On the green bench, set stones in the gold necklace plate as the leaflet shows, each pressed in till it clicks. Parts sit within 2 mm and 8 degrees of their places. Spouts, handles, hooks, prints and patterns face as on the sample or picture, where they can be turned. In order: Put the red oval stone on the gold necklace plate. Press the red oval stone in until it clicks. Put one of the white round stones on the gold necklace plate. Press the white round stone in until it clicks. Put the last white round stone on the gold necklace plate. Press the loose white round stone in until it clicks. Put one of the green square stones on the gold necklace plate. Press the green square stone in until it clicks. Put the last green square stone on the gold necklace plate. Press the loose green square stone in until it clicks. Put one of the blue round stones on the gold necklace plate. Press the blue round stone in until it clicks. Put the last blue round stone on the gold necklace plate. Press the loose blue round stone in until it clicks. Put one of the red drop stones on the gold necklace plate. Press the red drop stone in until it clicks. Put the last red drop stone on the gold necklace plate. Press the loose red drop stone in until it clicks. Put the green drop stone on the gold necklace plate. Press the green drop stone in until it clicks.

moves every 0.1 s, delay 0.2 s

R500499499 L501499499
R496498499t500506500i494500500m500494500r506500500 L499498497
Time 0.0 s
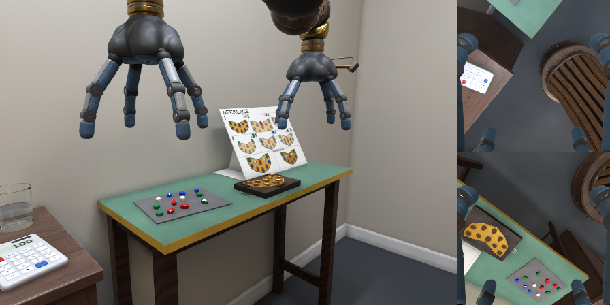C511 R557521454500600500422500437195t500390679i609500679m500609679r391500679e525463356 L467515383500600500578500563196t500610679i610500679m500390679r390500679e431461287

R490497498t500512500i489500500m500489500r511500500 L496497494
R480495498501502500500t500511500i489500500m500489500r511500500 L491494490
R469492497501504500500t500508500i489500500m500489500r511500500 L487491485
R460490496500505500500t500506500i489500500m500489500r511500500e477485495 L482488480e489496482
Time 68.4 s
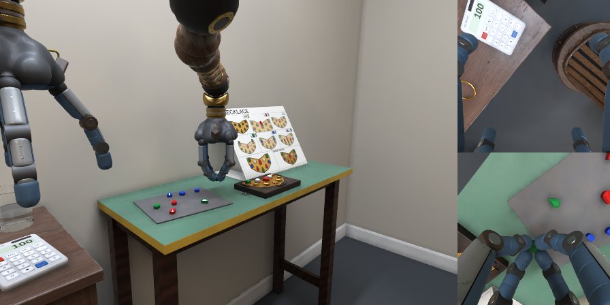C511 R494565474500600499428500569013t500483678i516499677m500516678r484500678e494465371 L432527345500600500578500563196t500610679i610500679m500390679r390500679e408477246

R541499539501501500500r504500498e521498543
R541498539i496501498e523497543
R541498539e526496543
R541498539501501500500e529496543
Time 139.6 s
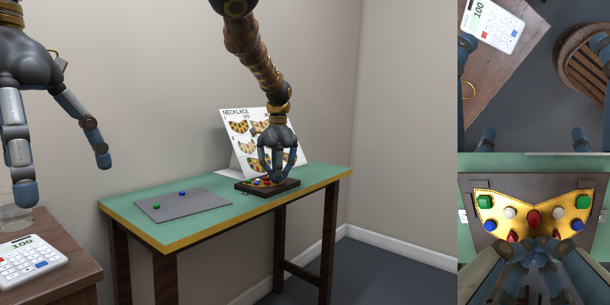C511 R542571491500600501600500499000t500492680i510500680m499511681r488501681e505451408 L432527345500600500578500563196t500610679i610500679m500390679r390500679e408477246

R502496498i501500500m500501500r499500500
R501489498t500499500i502500500m500502500r498500500
R500483500t500497499i502500499m500502499r498500499
R499479501t500493499i507500498m500506498r494500498
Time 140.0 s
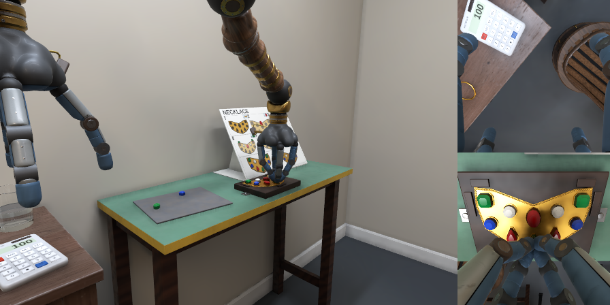C511 R542571491500600500600500499003t500490680i511500681m499512681r487501681e504450408 L432528346500600500578500563196t500610679i610500679m500390679r390500679e407477246

R496472504t500488499i511500498m500510498r490499498
R493466507t500485500i515500499m501515499r486499499e493481503
R492463509t500483500i518500500m501517500r483499500e493478505
R492463509t500483500i518500501m500518500r482500500e494480504
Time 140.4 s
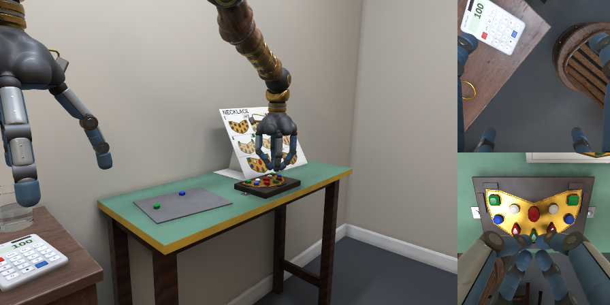C511 R541560493500600501600500499019t500480679i519500678m499519679r480500679e501445407 L432527345500600500577500563196t500610679i610500679m500390679r390500679e408477246

R492463509t500483500i519500501m500519500r481500500e494482502
R492465508t500483500i519500500m500519500r481500500e495482503
R495474506t500482500i519500500m500519500r481500500
R496482505t500482500i519500500m500519500r482500500
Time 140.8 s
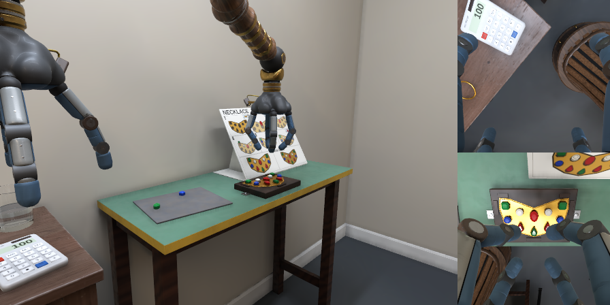C511 R536544497500600501600500499063t500459679i541500679m500541678r459500679e497435408 L432527345500600500578500563196t500610679i610500679m500390679r390500679e408476246

R499491502t500482500i518500500m500518500r482500500
Rt500483500i518500500m500518500r482500500
Rt500487500i514500500m500514500r486500500
Rr492500500
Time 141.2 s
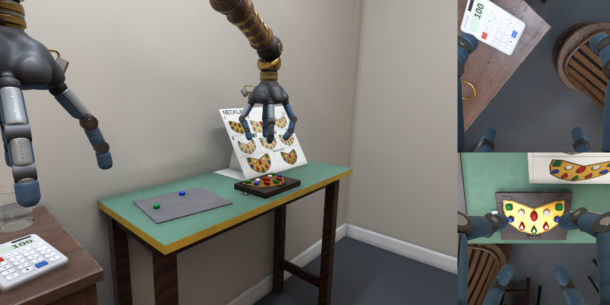C511 R535537498500600500600500499108t500436679i563500679m500563679r436500679e496431408 L432527345500600500578500563196t500610679i610500679m500390679r390500679e408477246

hold
Rm500501500
hold
hold
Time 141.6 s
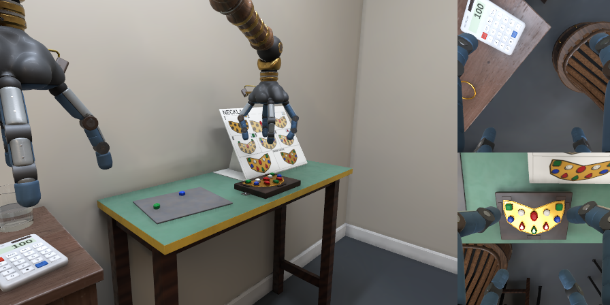C511 R535537498500600500600500499129t500426679i574500679m500574679r426500679e496431408 L432527345500600500578500563196t500610679i610500679m500390679r390500679e408477246

hold
hold
hold
hold
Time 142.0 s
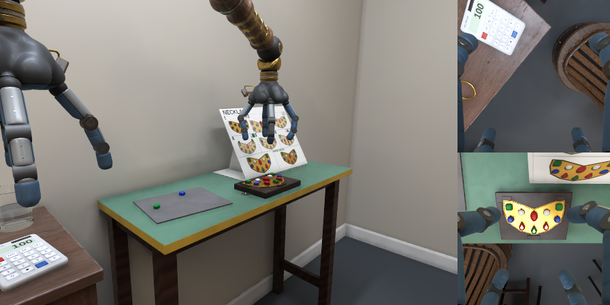C511 R535537498500600500600500499129t500426679i574500679m500574679r426500679e496431408 L432527345500600500578500563196t500610679i610500679m500390679r390500679e408477246

hold
hold
hold
hold
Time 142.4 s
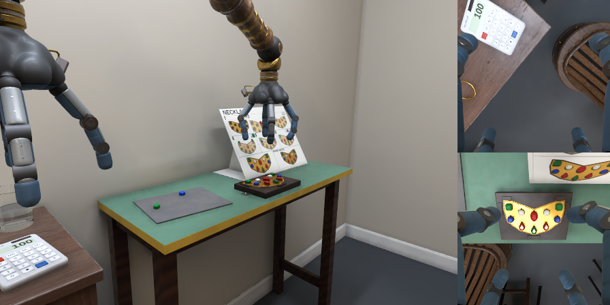C511 R535537498500600500600500499129t500426679i574500679m500574679r426500679e496431408 L432527345500600500578500563196t500610679i610500679m500390679r390500679e408477246

done
